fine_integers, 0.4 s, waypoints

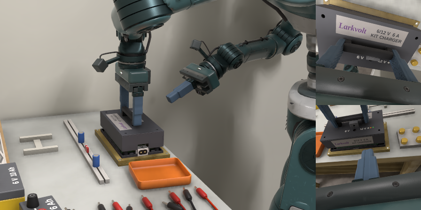R 364 26 99, 55 69 -47, 79 -62 1, 0. L 420 164 85, 1 -1 -100, 70 -72 1, 84. Base. Camera -40 1138 451, 35 -89 -30, -93 -38 3
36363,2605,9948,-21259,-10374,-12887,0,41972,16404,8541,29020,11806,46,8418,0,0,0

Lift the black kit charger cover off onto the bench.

36358,2601,9946,-21258,-10374,-12888,10,42090,16827,13409,29012,11799,43,7376,1,0,0
